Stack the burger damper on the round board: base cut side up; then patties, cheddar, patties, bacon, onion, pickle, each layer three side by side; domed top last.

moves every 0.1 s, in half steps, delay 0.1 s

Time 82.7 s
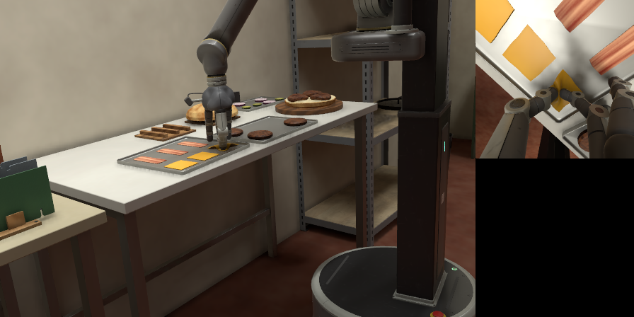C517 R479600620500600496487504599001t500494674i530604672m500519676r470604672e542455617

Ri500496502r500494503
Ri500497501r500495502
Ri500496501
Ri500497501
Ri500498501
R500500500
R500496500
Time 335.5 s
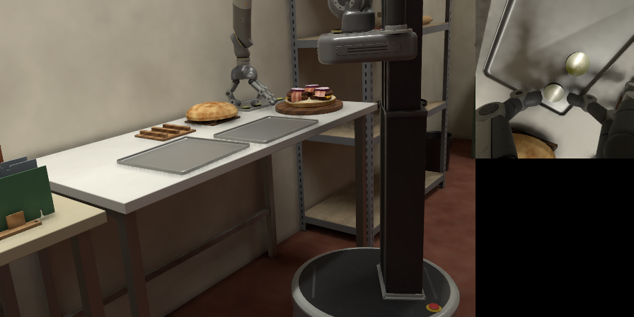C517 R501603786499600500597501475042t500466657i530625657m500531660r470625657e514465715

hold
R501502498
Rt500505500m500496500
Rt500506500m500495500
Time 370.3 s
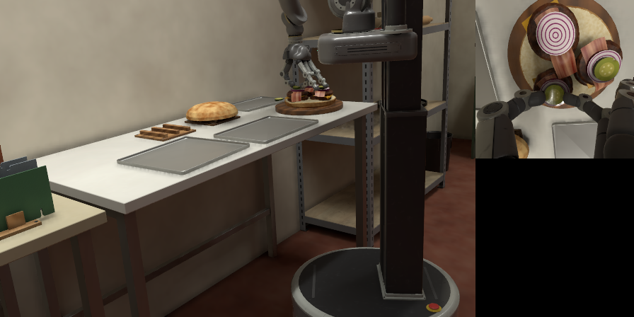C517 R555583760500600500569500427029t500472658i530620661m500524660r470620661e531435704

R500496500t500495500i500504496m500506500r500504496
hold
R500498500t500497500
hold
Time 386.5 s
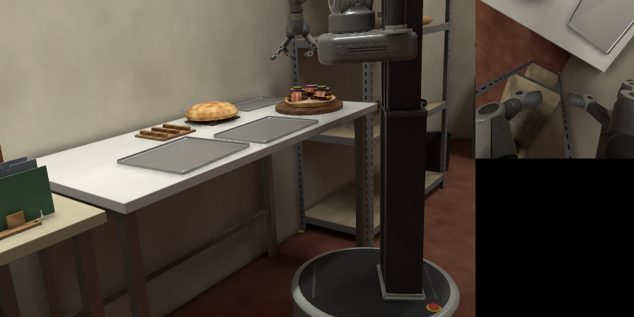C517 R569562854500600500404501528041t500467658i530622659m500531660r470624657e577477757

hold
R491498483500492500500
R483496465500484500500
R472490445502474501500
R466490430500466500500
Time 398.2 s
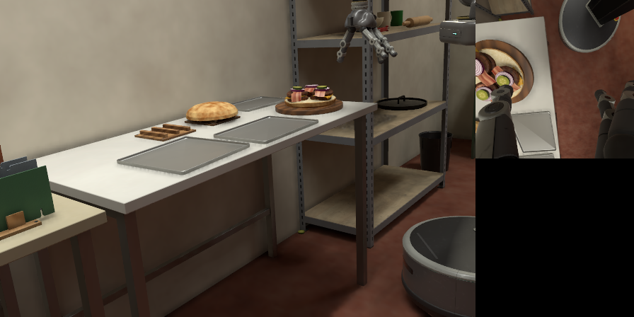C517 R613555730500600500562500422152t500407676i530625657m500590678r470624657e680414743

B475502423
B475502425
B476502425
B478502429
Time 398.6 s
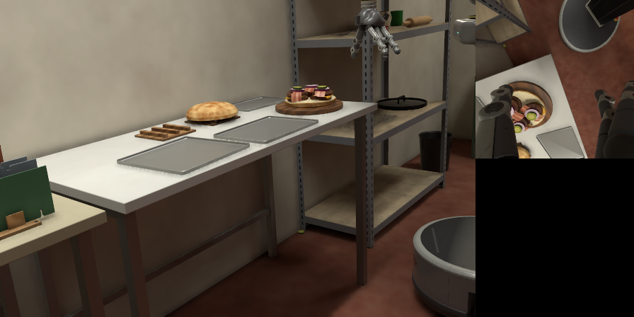C517 R629555757500600500541500409152t500407676i530625657m500590678r470624657e698414754

B479502433
B481502438
B482502443
B484502448
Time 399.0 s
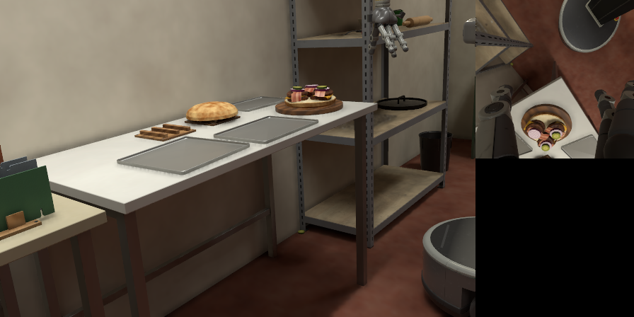C517 R648555777500600500521500402152t500407676i530625657m500590678r470624657e714414759

B486502455
R498500499 B488501461
B489501467
B491501473
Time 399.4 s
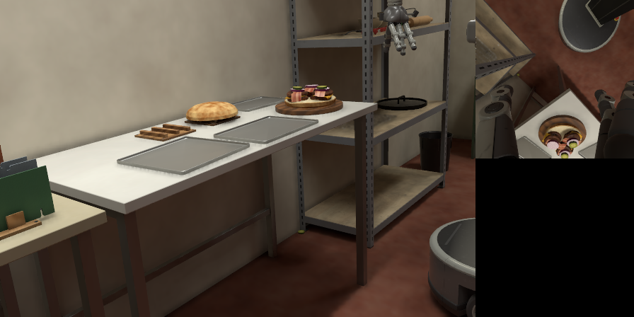C517 R663555788500600500506500400152t500407676i530625657m500590678r470624657e726414760

R501500498 B494501481
B497501488
R497500498
hold
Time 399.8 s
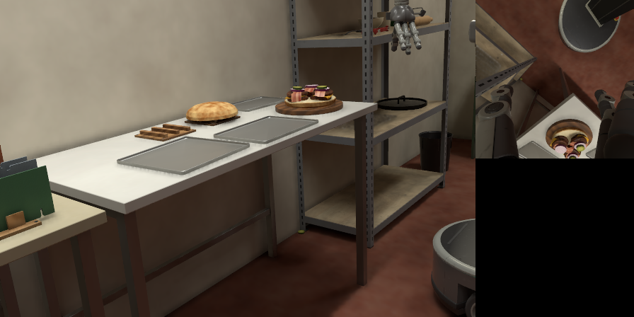C517 R670555791500600500500500400152t500407676i530625657m500590678r470624657e731414760

R500500500
hold
hold
hold
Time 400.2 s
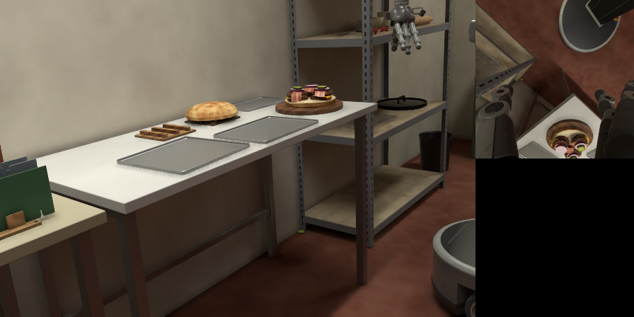C517 R670555791500600500500500400152t500407676i530625657m500590678r470624657e731414760

hold
R500502500 B500500500
R500506500e500506500
R500512500e501514498
R500520500e501522498
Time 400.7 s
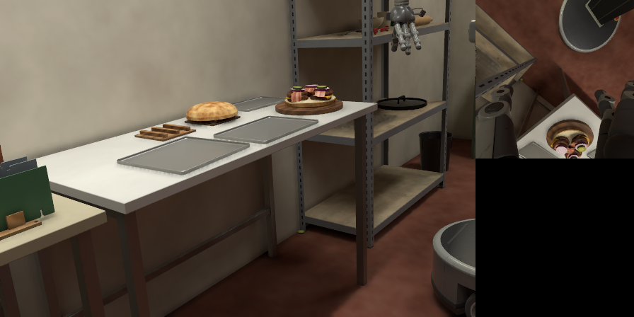C517 R670555791500600500500500400152t500407676i530625657m500590678r470624657e731415760

R500526500e500528500
R500532500e500534500
R500540500e500538500
R500546500e498542503
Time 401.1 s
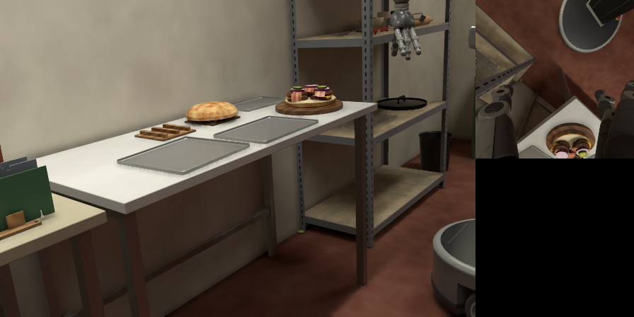C517 R670561791500600500500500400152t500407676i530625657m500590678r470624657e731421760

R500550500e496544507
R500548500e498542503
R500542500e500542500
R500538500e501540498
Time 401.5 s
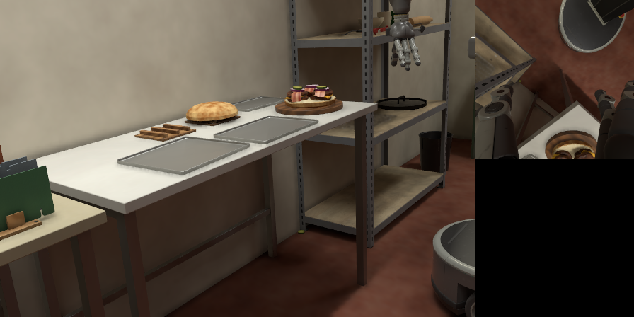C517 R670572791500600500500500400152t500407676i530625657m500590678r470624657e731431761

R500538500e501540498
R500540500e500540500
R502538501e501538498
R502540501e500538500
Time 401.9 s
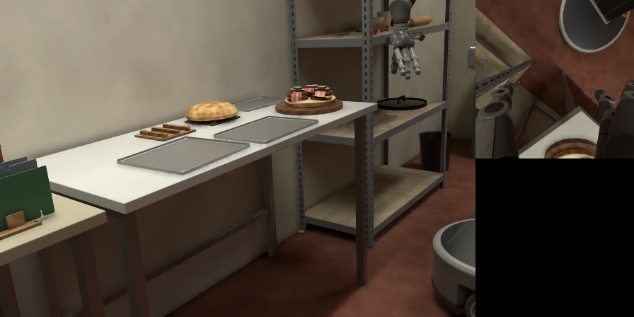C517 R670581791500600500500500400152t500407676i530625657m500590678r470624657e731440761

R500538500e500540500
R500540500e500540500
R500540500e500540500
R500540500e500540500
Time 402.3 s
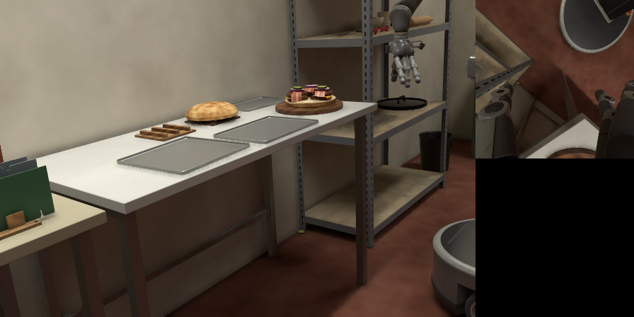C517 R670590791500600500500500400152t500407676i530625657m500590678r470624657e731448761

R500538500e501538498
R500536500e501538498
R500536500e501538498
R500542500e499540502
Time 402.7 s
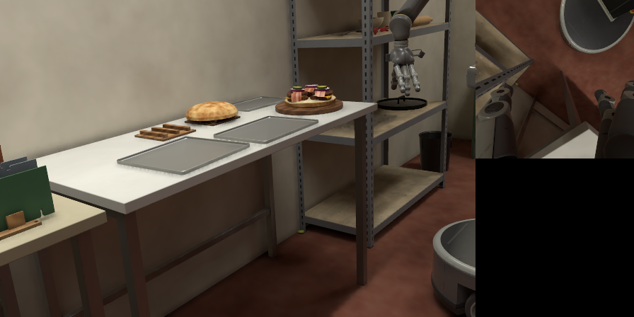C517 R670599791500600500500500400152t500407676i530625657m500590678r470624657e731457761

R500542500e499540502
R500538500e500540500
R500536500e501538498
R500538500e501538498
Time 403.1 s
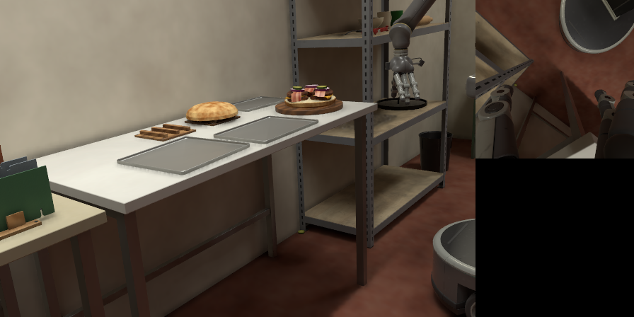C517 R670608791500600500500500400152t500407676i530625657m500590678r470624657e731466761

R500540500e500540500
R500540500e501540498
R500540500e501540498
R500540500e500540500
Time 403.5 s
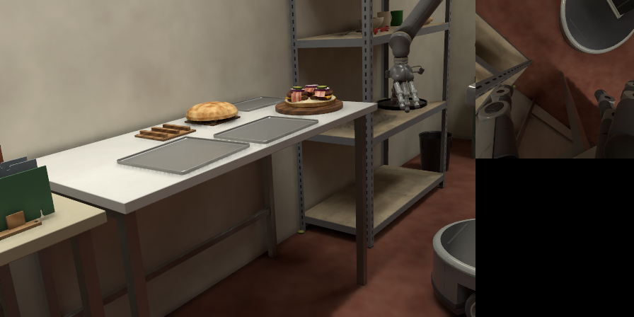C517 R670616791500600500500500400152t500407676i530625657m500590678r470624657e731475761

R500540500e500540500
R500540500e500540500
R500538500e501540498
R500542500e500540500
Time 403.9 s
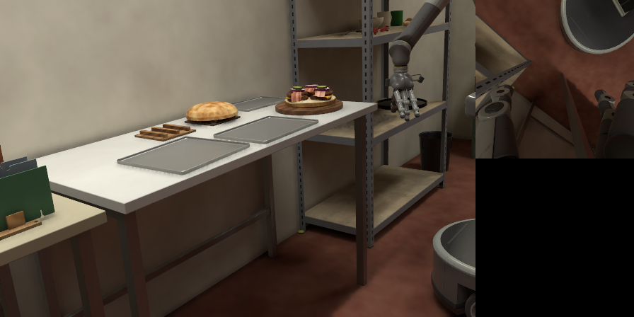C517 R670625791500600500500500400152t500407676i530625657m500590678r470624657e731484761

R500542500e499542502
R500538500e503540499
R501538498e501540498
R500540500e500540500
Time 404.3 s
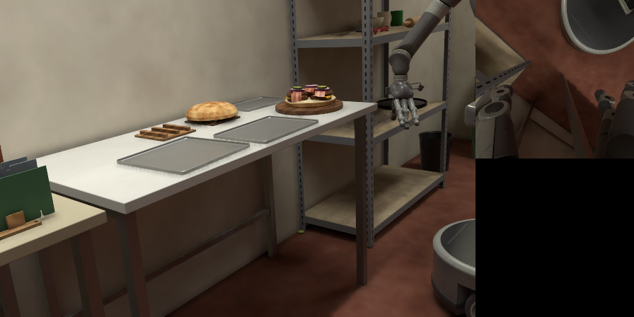C517 R670634791500600500500500400152t500407676i530625657m500590678r470624657e731493761

R500540500e500540500
R500534500e503538495
R500526500e505534491
R500520500e503526495
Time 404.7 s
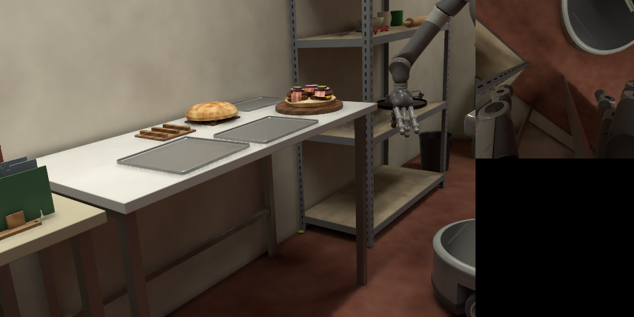C517 R670643791500600500500500400152t500407676i530625657m500590678r470624657e731502761

R500514500e500514500
R500508500e499506502
hold
hold
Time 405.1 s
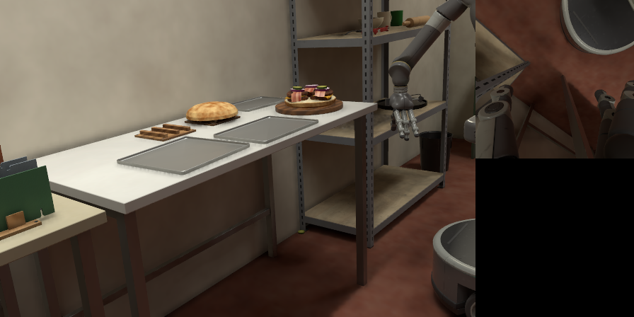C517 R670646791500600500500500400152t500407676i530625657m500590678r470624657e731505760

hold
R500504500
R500508500e500508500
R500514500e501516498
R500522500e501522498
